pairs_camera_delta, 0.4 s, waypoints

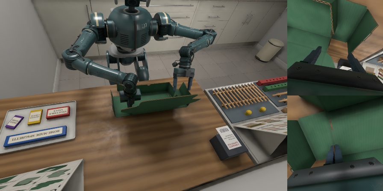R -82 59 820, -10 61 79, 97 -12 22, 2. L 228 -42 830, -3 95 31, 96 -6 27, 85. Base. Camera 712, 10 -63 -77

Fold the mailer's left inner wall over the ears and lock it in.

R: position x=-3 y=+3 z=+15 rotation rx=-15.7 ry=+2.3 rz=-3.8 grip=-2 | L: position x=+30 y=-13 z=+13 rotation rx=+19.3 ry=-6.3 rz=+11.2 grip=+25
